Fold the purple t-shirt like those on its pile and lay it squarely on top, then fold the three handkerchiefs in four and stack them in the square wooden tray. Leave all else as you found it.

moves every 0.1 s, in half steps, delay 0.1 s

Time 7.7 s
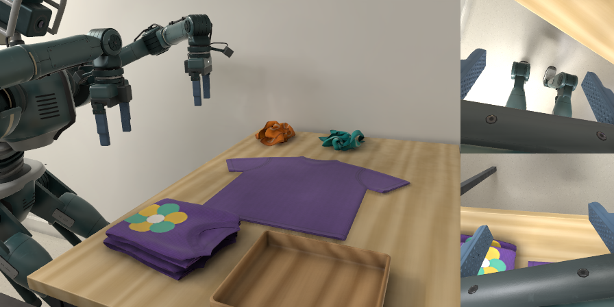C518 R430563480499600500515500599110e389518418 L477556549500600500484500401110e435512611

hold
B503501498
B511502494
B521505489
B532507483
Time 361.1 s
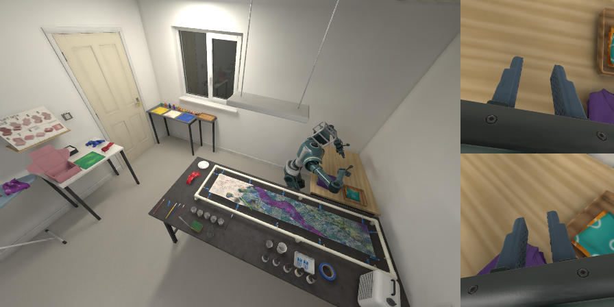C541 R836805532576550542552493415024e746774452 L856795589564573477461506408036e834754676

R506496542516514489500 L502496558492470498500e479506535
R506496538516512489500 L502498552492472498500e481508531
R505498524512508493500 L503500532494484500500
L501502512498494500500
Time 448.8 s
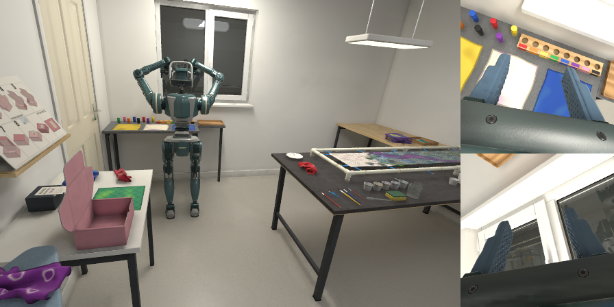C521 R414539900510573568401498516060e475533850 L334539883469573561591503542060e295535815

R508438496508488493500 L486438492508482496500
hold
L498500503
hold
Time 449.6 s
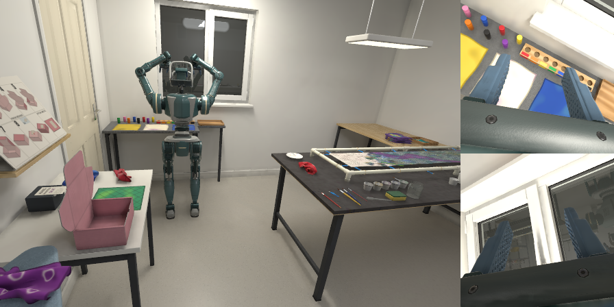C521 R415531899508571570401500511060e474531848 L332531882465571561587500549060e298533813

hold
hold
hold
B499500499
B497499493
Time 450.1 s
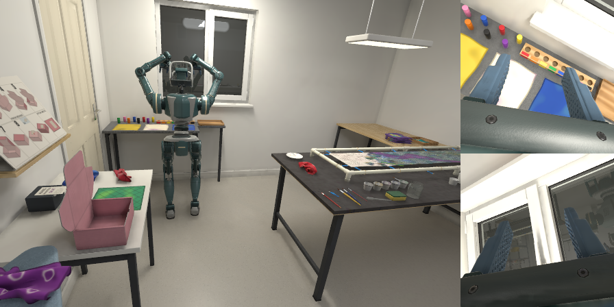C521 R415531899508571570401500511060e474531848 L333531881465571561587500549060e298533813

B493497480
B489496465
B485494452
B481493441
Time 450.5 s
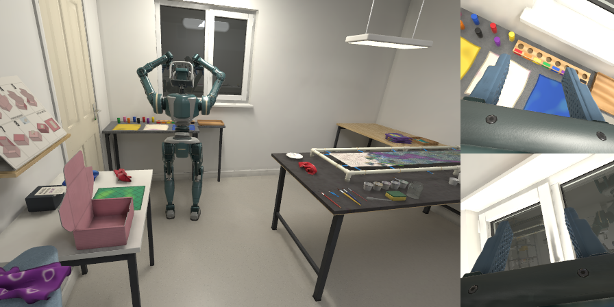C521 R428531893515571569402500520060e482531836 L344531883471571564591500541060e304533818

B478492433
L501498498 B476492428
B475492425
B476493427
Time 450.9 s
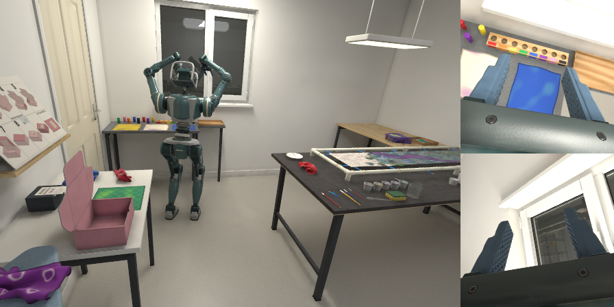C521 R456531874529571565408500540060e496531808 L371531882485571569598500521060e318533828

B477493431
B480493439
B484494449
B488495461
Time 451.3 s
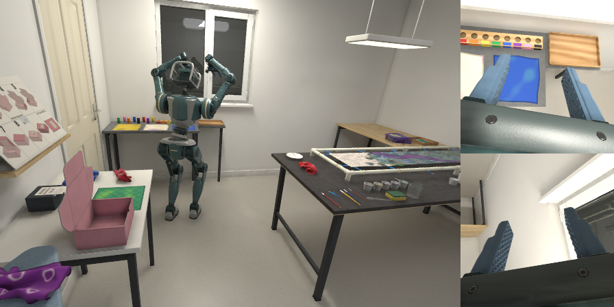C521 R476531853540571558417500557060e503531780 L394531877498571571600500502060e332533833

B492497475
B496499488
B499498491
B499495482
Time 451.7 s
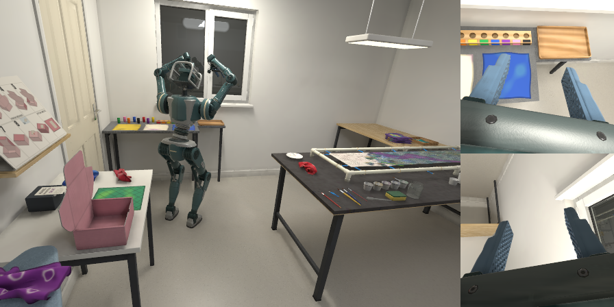C521 R480531847543570556421500561060e504531773 L400531875502571570600500497060e336533835

B498491467
B496488453
B495485441
B495483432
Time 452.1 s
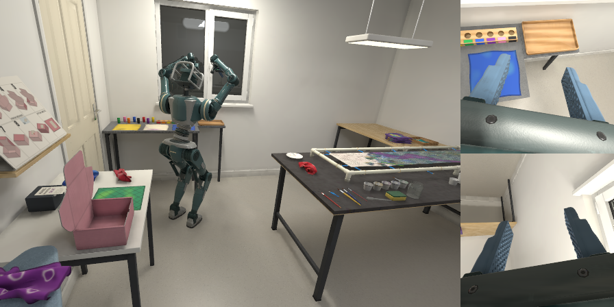C521 R495531834550571550429500571060e509531757 L419531872511571570599500484060e350533840

B495482428
B494481426
B494481428
B494483433
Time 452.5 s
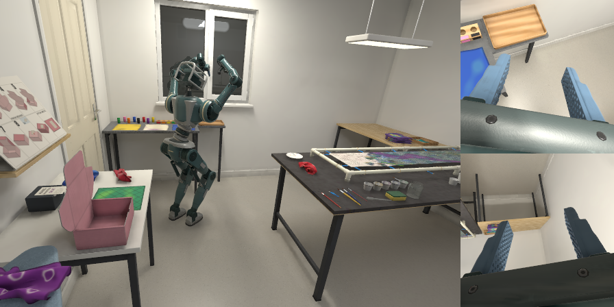C521 R516531807560571538446500584060e513531729 L450531860526571566593500463060e376533844

B495485441
B496488451
B498491464
B499495478
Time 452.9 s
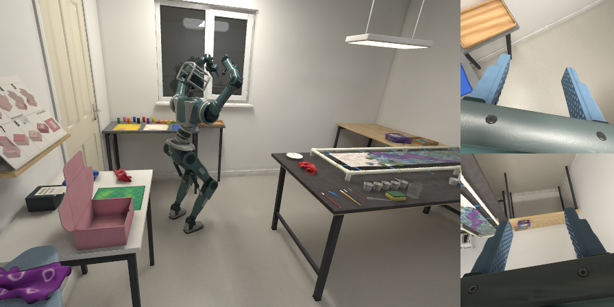C521 R526531787564571529458500591060e512531713 L468531850535571561587500451060e390533844

B500498490
B501498490
B503495478
B505492462
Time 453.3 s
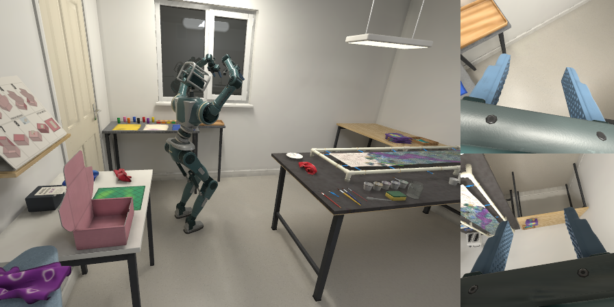C521 R528531781566570525464501593060e511531705 L474531846538571559584500446060e399533845

B506489448
B507487438
B508486432
B508485427
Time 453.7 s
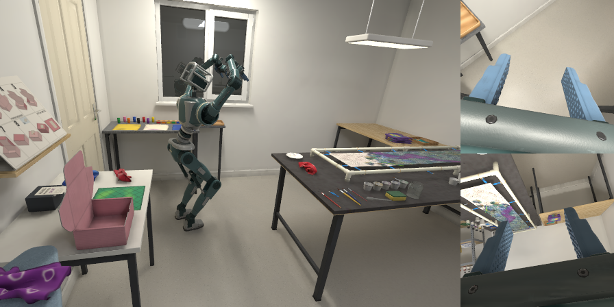C521 R539531758570571514481500598060e508531687 L497531832548571552573500432060e422533844

R501500498 B508484426
B508485427
B508487434
B507488443
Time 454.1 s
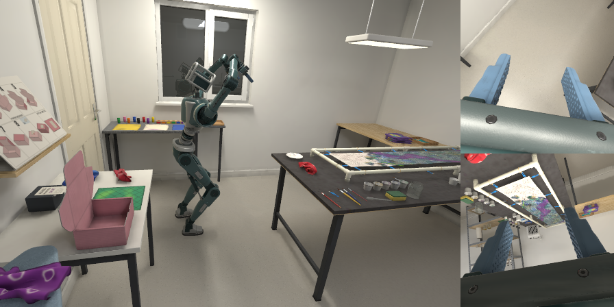C521 R546531729571571499502500600060e500531666 L521531810558571540557501418060e450533838

B506490453
B504493466
B502496481
B501499492
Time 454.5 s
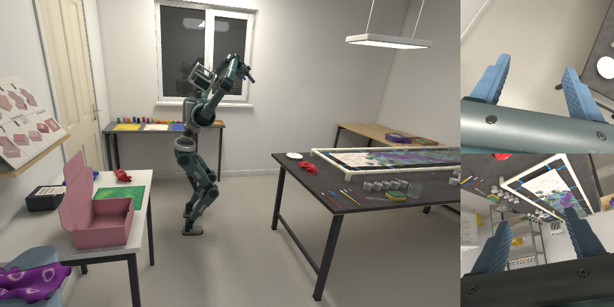C521 R547531714570571491513500599060e494531656 L531531797562571534548501412060e463533833

B502499488
B506498474
B509496457
B512495445
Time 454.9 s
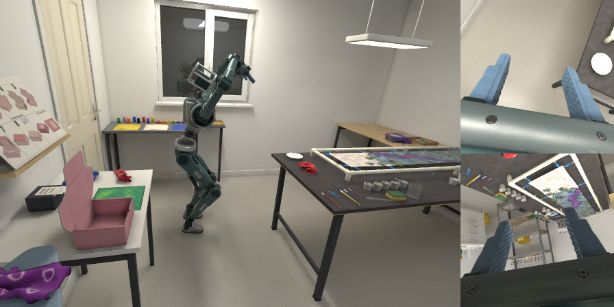C521 R547531706569571486520500598060e491531652 L537531790564571529541500409060e472533830

B513493435
B514493430
B515492427
B515493428
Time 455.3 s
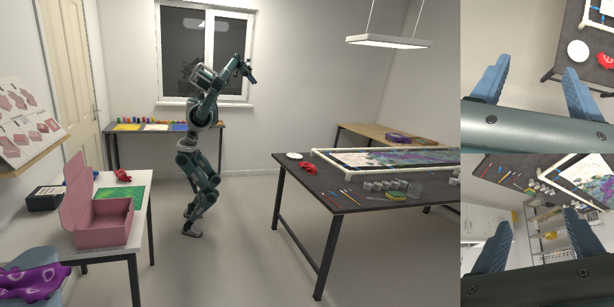C521 R545531681565571472539500592060e479531640 L552531765569571516522500402060e497533818

B514493434
B512494442
B509495454
B506497466
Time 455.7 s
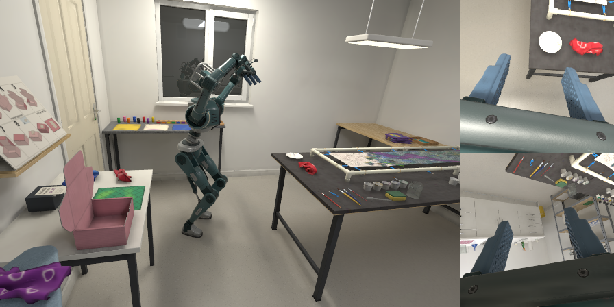C521 R539531660559571461555500584060e467531631 L561531742570571504505500400060e516533804

B504499481
hold
hold
hold
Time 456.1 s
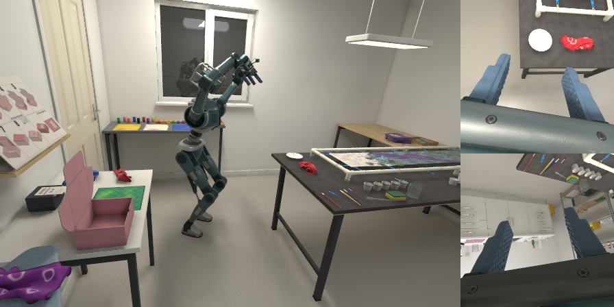C521 R538531657558571459557500582060e464531630 L562531738570571501501500400060e519533801

hold
hold
hold
hold
R500508500505498509500 L500508500500500510500e497496498
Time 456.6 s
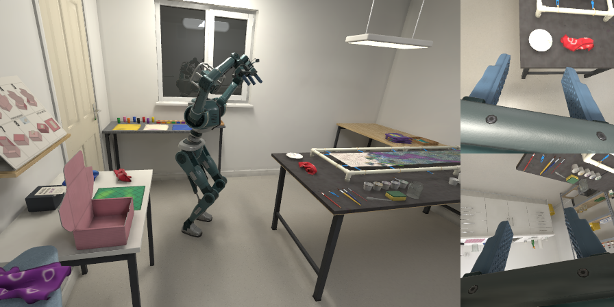C521 R538531657558571459558500582060e464531630 L562531738570571501501500400060e519533801

R500516500511494519500 L500516500500500520500e494494495
R502520501513492523500 L500520500500500526500e499496492
R500520500513494523500e509502505 L499520502499500527500e506500489
R499520502514494521500e502498507 L499520502499500527500e504500488
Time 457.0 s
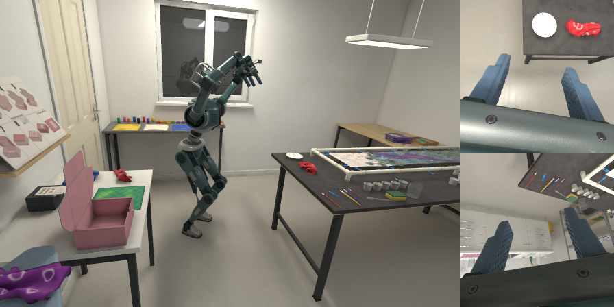C521 R538535657548582468554502584060e467532631 L562535738557582501501500400060e519532799

R499520502514494521500e508500506 L499520502500500526500e499498489
R499518502514494521500e515504504 L500520500500500526500e501498488
R500520500513494523500e514502505 L502520501499500524500e504498488
R500520500513494523500e508498509 L502520501499500524500e504498488
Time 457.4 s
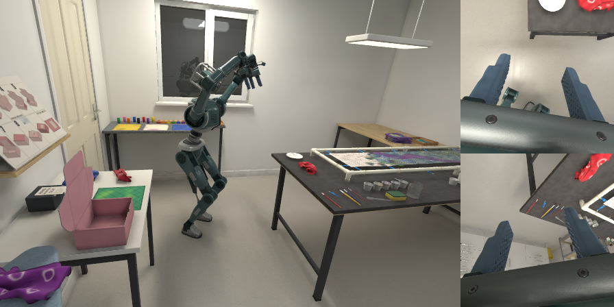C521 R537539657535591479550501587060e469532632 L562539738541591501501500400060e519532797

R499520502513494523500e507496511 L499520502500498526500e505500486
R499518502514494521500e510498510 L499520502500498526500e507502485
R500518500512494520500e514502508 L500518500500500523500e501498488
R500512500507496513500 L500510500499500514500e498498493
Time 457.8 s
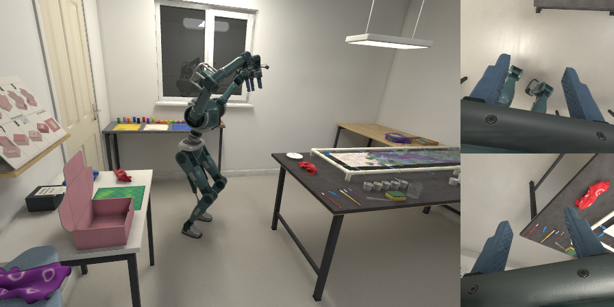C521 R537543657521597489546500589060e471532634 L562543739523597501502500400060e520532794

R500504500
hold
hold
hold
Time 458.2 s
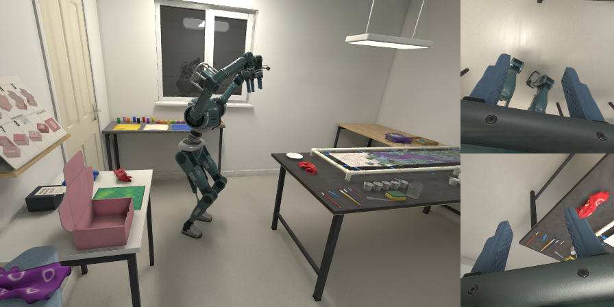C521 R537543657519598490545500589060e472532634 L562543739521598500502500400060e520531793

hold
L502500501
L502502501
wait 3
B502499501
B508496503
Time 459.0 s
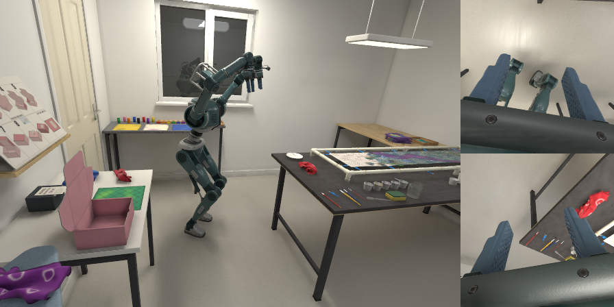C521 R537543657519598490545500589060e472532634 L562544739521598500502500400060e520532794

B517492506
B527488509
B536484512
B543480514
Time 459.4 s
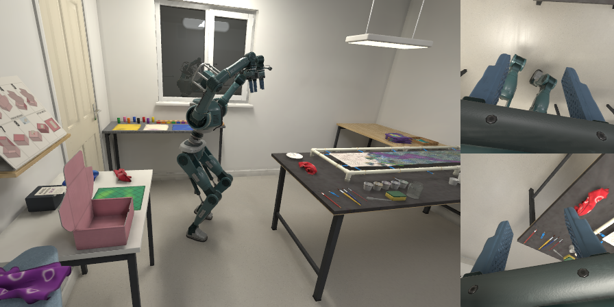C521 R545543653519598491543500590060e483532627 L569543735521598501504500400060e527532788

B549477516
B554475518
B559474520
B562473521
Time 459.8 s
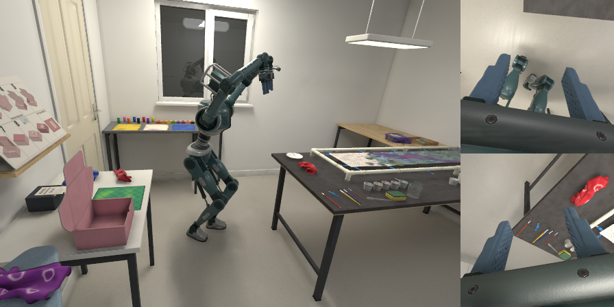C521 R567543642519598492539500592060e508532612 L586543725521598502509500400060e543532776

B563472522
B562471521
B561472521
B559474520
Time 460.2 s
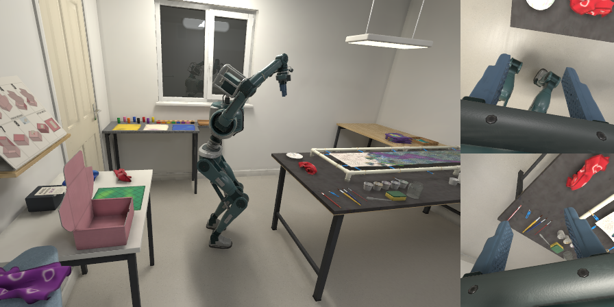C521 R595543631520598493533500595060e537532597 L609544715521598503516500401060e562532762

B555476518
B549478516
B542480514
L497498500 B534484512
